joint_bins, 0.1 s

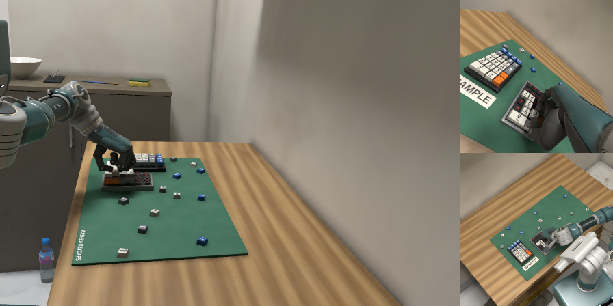R joints 72 47 -90 135 35 -81 80, 426 -46 43, -1 1 -100, 98 20 0, 5, tips 18 33 107, 19 60 108, 7 45 64, -10 42 58, -21 41 52. Torso joints 648. Base. Camera 634 -1065 463, 8 95 -32, 99 -5 9

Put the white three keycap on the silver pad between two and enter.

126 126 127 128 124 124 132 0 128 128 128 128 128 128 128 128 128 128 128 128 128 128 128 128 128 128 128
